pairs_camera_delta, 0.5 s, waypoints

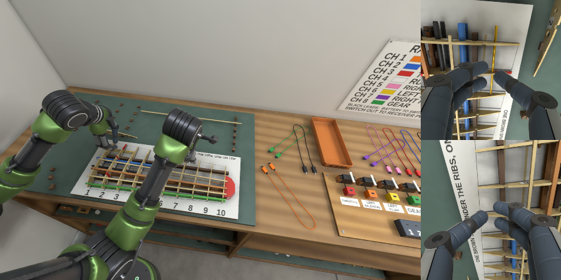R -66 53 664, -5 62 79, -15 77 -62, 7, tips 0 -12 146, 12 11 147, -12 11 147. L -353 10 684, -5 62 78, 16 -77 62, 7, tips 0 13 146, 12 -12 147, -12 -12 147. Base. Camera 650, 4 -62 -79

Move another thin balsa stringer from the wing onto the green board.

R: position x=-6 y=+53 z=-26 rotation rx=+0.0 ry=+0.5 rz=+0.9 grip=-1 thumb thumb_x=+0 thumb_y=+1 thumb_z=+0 index index_x=+0 index_y=+0 index_z=+0 middle middle_x=+0 middle_y=+0 middle_z=+0 | L: position x=-16 y=+48 z=-28 rotation rx=+0.4 ry=+0.0 rz=+0.5 grip=+1 thumb thumb_x=+0 thumb_y=+0 thumb_z=+0 index index_x=+0 index_y=+0 index_z=+0 middle middle_x=+0 middle_y=+0 middle_z=+0 | base forward=+0 left=+0 turn_left=+0.0
